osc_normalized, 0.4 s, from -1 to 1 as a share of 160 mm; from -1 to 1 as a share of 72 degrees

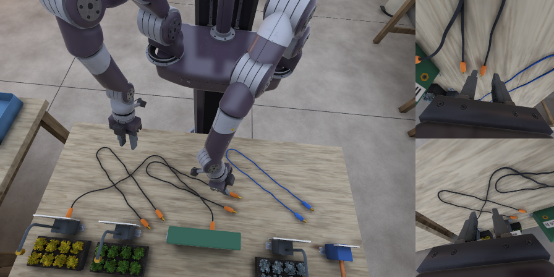R 329 -300 158, 34 -7 -94, 20 98 0, 34. L 426 84 67, 10 37 -92, -96 26 0, 34. Base. Camera 646 -4 891, -45 -1 -89, -10 99 4

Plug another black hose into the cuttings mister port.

[0.000, 0.000, 0.000, 0.000, 0.000, 0.000, 0.27, 0.042, 0.120, -0.177, -0.006, 0.002, -0.025, 0.28, 0.000, 0.000, 0.000]
